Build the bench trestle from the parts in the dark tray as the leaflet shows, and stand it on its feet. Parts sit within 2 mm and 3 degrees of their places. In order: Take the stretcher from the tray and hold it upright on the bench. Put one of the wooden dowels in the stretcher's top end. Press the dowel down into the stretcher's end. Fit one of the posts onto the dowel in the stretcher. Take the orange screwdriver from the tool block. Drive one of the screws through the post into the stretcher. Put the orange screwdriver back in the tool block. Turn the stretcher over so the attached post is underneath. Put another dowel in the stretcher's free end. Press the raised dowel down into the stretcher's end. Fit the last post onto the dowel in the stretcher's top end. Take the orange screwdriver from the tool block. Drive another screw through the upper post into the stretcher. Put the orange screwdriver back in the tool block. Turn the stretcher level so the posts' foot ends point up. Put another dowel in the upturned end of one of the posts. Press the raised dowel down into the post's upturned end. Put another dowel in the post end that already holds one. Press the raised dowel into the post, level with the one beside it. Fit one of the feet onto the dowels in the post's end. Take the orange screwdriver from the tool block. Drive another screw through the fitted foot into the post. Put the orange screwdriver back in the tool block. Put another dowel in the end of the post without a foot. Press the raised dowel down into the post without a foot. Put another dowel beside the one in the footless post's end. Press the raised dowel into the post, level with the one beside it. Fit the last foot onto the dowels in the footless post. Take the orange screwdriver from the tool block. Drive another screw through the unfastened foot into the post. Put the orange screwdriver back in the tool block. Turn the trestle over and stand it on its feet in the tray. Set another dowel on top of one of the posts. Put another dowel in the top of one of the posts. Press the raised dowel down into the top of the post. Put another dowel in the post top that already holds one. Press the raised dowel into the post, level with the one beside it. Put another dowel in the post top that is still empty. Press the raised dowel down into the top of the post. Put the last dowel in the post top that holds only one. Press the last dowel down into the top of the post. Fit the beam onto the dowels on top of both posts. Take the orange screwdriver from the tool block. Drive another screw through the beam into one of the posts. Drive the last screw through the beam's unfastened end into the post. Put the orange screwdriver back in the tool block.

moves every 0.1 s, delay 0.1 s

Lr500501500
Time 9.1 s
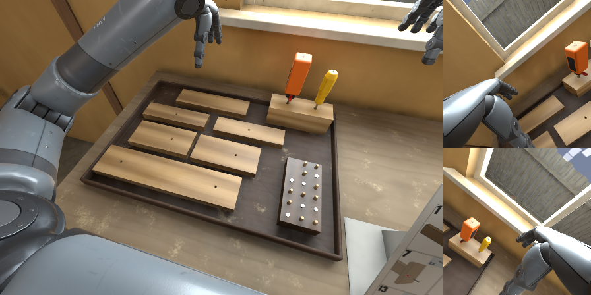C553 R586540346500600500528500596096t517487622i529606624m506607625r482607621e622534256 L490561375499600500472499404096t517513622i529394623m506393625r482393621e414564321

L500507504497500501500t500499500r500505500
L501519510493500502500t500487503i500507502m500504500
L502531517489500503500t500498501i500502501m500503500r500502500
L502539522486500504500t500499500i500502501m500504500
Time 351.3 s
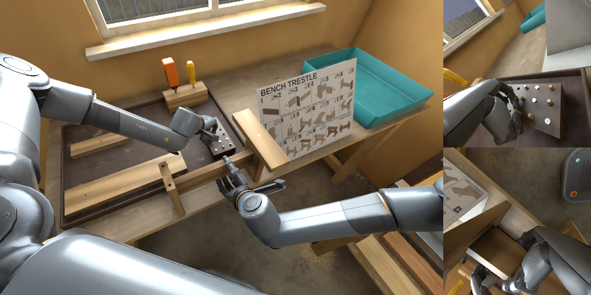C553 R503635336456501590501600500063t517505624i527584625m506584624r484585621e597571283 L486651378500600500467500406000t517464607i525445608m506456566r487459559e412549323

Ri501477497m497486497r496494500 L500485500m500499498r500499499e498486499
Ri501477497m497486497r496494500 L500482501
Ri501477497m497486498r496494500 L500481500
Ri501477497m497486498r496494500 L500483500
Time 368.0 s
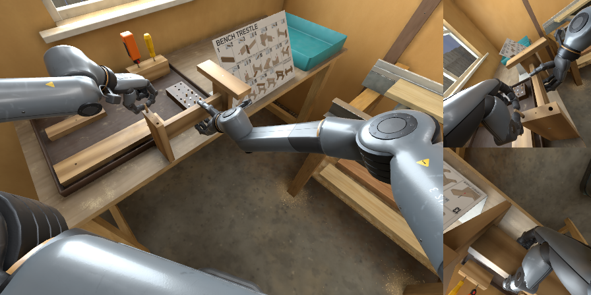C553 R480627390435502576502600499063t516508624i527587625m506587624r484588621e566559300 L442603368503600506451507413000t517464607i525445608m506455563r487458557e381525274

Ri501473497m497483497r496493500 L500504500
Ri501474497m497483497r496493500 L500504500
Ri501474496m497483497r496493500 L500503500
Ri501473496m497483497r496493500 L500504500
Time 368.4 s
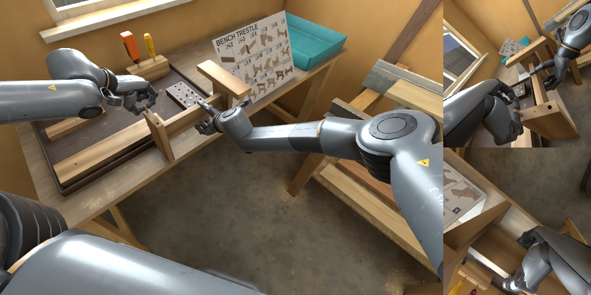C553 R481627391435502576502600499063t516508624i527587625m506587624r484588621e566559300 L441604368503600506451507413000t517464607i525445608m506455563r487458557e381525275

Rt505549487i501473497m497483497r496493500
Ri501474497m497483497r496493500
Ri501474497m497483497r496493500
Ri501474497m497483497r496493500
Ri501474497m497483497r496493500
Ri501474497m497483497r496493500
Ri501474496m497483497r496493500
Ri501474496m497483497r496493500 L500500500
Ri501474497m497483497r496493500
Ri501474497m497483497r496493500
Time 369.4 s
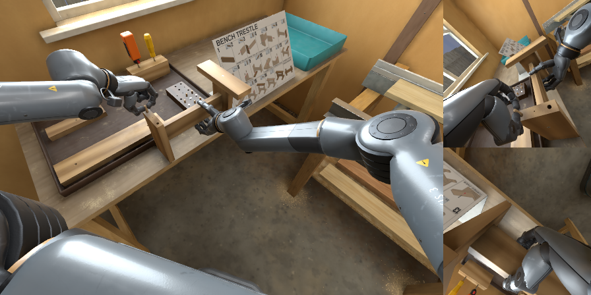C553 R481627391435502576502600499063t517507624i527587625m506587624r484588621e566559300 L441604368503600506451507413000t517464607i525445608m506455563r487458557e381525275

Ri501474497m497483497r496493500
Ri501474497m497483497r496493500 Lt501497499i500503498
Ri501474497m497483497r496493500 Lt500499500i500501500
Ri501474497m497483497r496493500 Lt500501500i500499500
Ri501474497m497483497r496493500 Lt500502500i500498500
Ri501474497m497483497r496493500 Lt500503500i500498500
Ri501474497m497483497r496493500 Lt500503500i500497500
Ri501474497m497483497r496493500 Lt500506500i500493500m500501503r500501503
Ri501474497m497483497r496493500 Lt501504501i501494501m500500506r500501505
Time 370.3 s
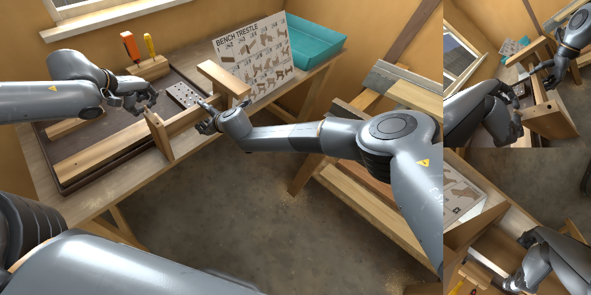C553 R480627390435502576502600499063t517508624i527587625m506587624r484588621e566559300 L441604368503600506451507413002t517467607i525443608m506455563r487458557e381525275

Ri501474497m497483497r496493500 Lm500500506r500501507
Ri501474497m497483497r496493500 Li500498501m500500506r500501506
Ri501474496m497483497r496493500 L500497500m500500505r500501505
Ri501474496m497483497r496493500 L500491500m500501504
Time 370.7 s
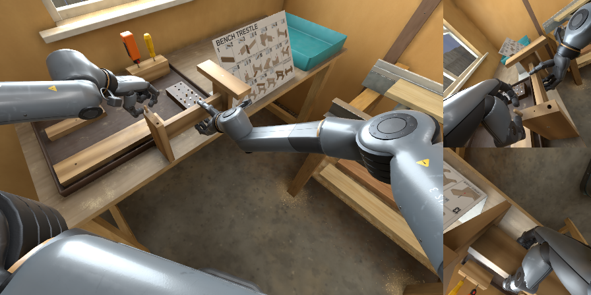C553 R480627390435502576502600499063t517508624i527587625m506587624r484588621e566559300 L441604368503600506451507413008t517471608i525437609m506455570r487459564e381525275

Ri501474497m497483497r496493500 L499488498500501499500
Ri501474497m497483497r496493500 L494491494m500500502
Ri501474497m497483497r496493500 L491496492m500500501
Ri501474497m497483497r496493500 L492499493
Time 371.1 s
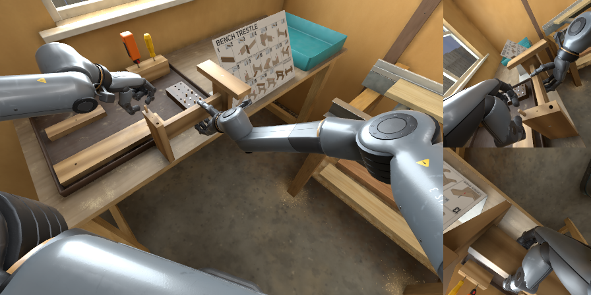C553 R480627390434502576502600499063t517508624i527587625m506587624r484588621e566559300 L440600367504600506450507414008t517471608i525436609m506456575r487460566e380526272

Ri501474497m497483497r496493500 L495501496
Ri501474496m497483497r496493500 L498503498
Ri501474496m497483497r496493500 L500505500
Ri501474497m497483497r496493500 L500508500
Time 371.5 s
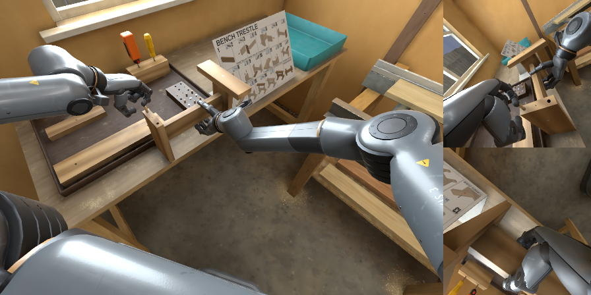C553 R481627390435502576502600499063t517508624i527587625m506587624r484588621e566559300 L438601365504600506450508414008t517471608i525436609m506456575r487460566e380526269

Ri501474497m497483497r496493500 L500511499
Ri501474497m497483497r496493500 L500513499
Ri501474497m497483497r496493500 L499515499i500498503
Ri501474496m497483497r496493500 L499517498
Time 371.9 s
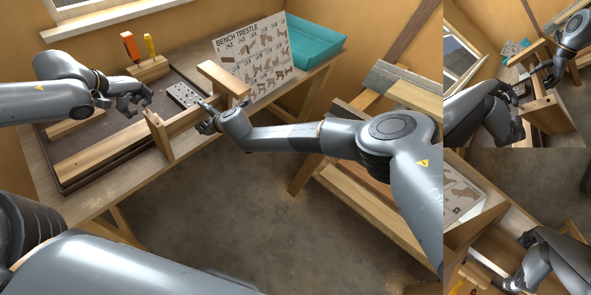C553 R480627391435502576502600499063t517508624i527587625m506587624r484588621e566559300 L438603366504600507450509414007t517471608i525438606m506456575r487460566e380526270

Ri501473496m497483497r496493500 L499519498i500496505
Ri501473497m497483497r496493500 L498522498i500495506
Ri501474497m497483497r496493500 L498522497
Ri501474497m497483497r496493500 Li501493509
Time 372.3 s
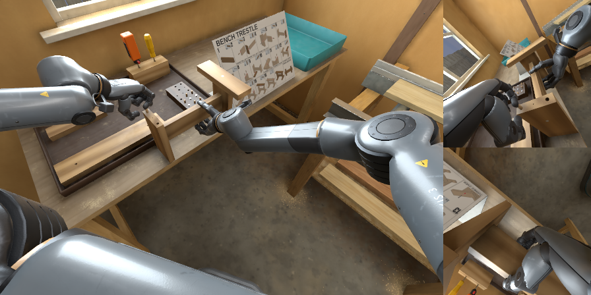C553 R480627391435502576502600499063t517508624i527587625m506587624r484588621e565559301 L438605367505599509450510414007t518471608i525439604m506456575r487460566e380526272

Ri501473496m497483497r496493500 Li501492510
Ri501473496m497483497r496493500 Li501491511
Ri501473496m497483497r496493500 Li501490511
Ri501473496m497483497r496493500 Li501489512
Ri501473497m497483497r496493500 Li501488512
Ri501473497m497483497r496493500 L498515497i501488511
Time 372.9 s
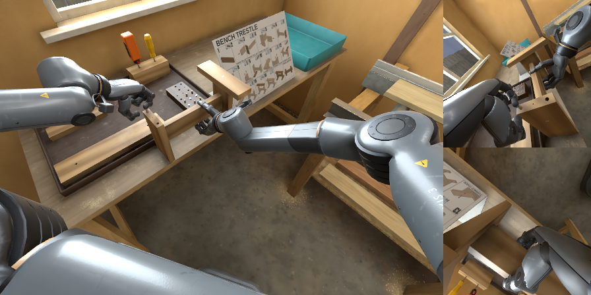C553 R480627391435502576502600499063t517508624i527587625m506587624r484588621e565559301 L438605367506599509450511414007t518471608i525439605m506456575r487460566e380526272

Ri501473496m497483497r496493500 L497506498
Ri501473496m497483497r496493500 L498496498i501488509
Ri501473496m497483497r496493500 L499489499i501488507
Ri501474497m497483497r496493500 L501483501
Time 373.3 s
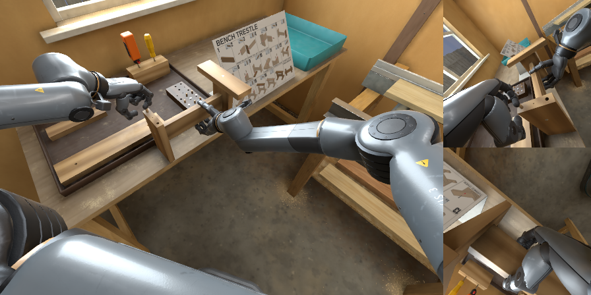C553 R481627391435502576502600499063t517507624i527587625m506587624r484588621e566559301 L438603365505600507450509414009t518471608i525435612m506456575r487460566e380526270

R500502499i501474497m497483497r496493500 L501478501500500501500i500503497
Ri501474497m497483497r496493500 L502481505500499501500t500499500i501494495
Ri501474497m497483497r496493500 L507493518499496501500i500499494
Ri501474497m497483498r496493500 L513505533499494500500i500503497
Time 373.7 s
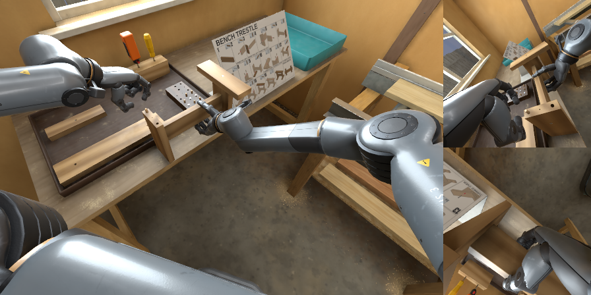C553 R480627390435502576502600499063t517508624i527587625m506587624r484588621e566559300 L438595366504600507451508413012t517471608i526428613m506456575r487460566e380526268

Ri501473496m497483497r496493500 L517513544499492500500i500508498
Ri501474497m497483497r496493500 L519518548499491500500
Ri501474497m497483497r496493500 L519524548499490500500i500506500
Ri501474497m497483497r496493500 L518529546499490500500i500505500e528504553
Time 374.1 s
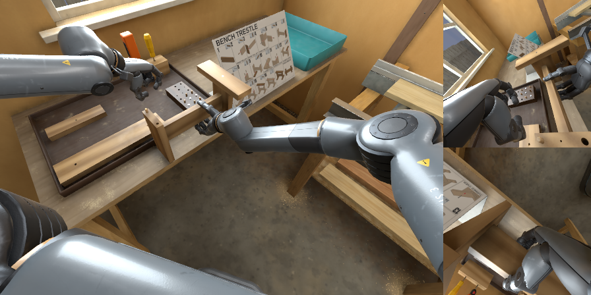C553 R480627390435502576502600499063t517507624i527587625m506587624r484588621e566558300 L444600383502600504461505408010t518470608i526432609m506456575r487460566e386523288

Ri501474497m497483497r496493500 L516533543499490500500t500499498i499505498m500500499e531507549
Ri501474497m497483497r496493500 L515536541500490501500t500503500i500501500m500499500
Ri501474497m497483497r496493500 L514540537500490501500t500500499i500503499m500500499
Ri501474497m497483497r496493500 L514542535499490500500t501492497i499509496m500500498r500499498
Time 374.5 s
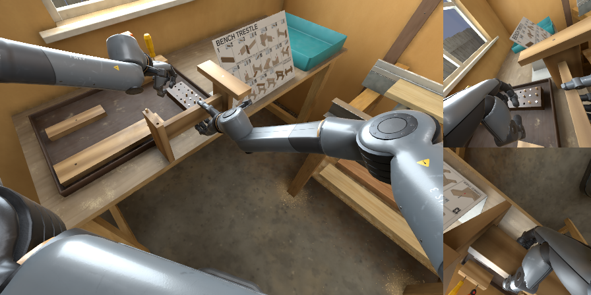C553 R481627390435502576502600499063t517507624i527587625m506587624r484588621e566559300 L451614402501600502475502403007t518470607i525437608m506456574r487460566e399527310

Ri501474497m497483497r496493500 L513544535499490500500t499500500i500501500m500501500r500499500
Ri501474497m497483497r496493500 L512539531500491500500t499502501i500497502m500500501r500500501
Ri501474497m497483497r496493500 L509529522500493500500e527521517
Rt506549487i501474497m497483497r496493500 L505518514501495500500
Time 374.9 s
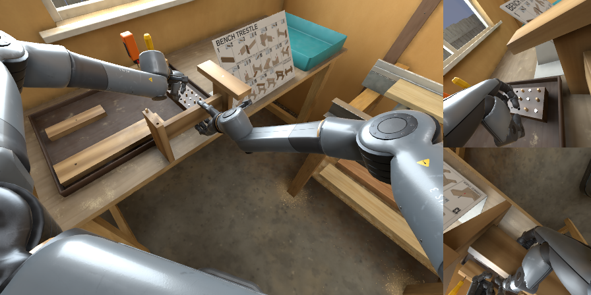C553 R480627390435502576502600499063t517507624i527587625m506587624r484588621e566559300 L457631416500600500488500401004t517469607i525440608m506456574r487459566e413539324

Ri501474497m497483497r496493500 L501509508i500499500
Ri501474497m497483497r496493500 L499505503
Ri501474497m497483497r496493500 L500502501500500500500
Ri501474497m497483497r496493500
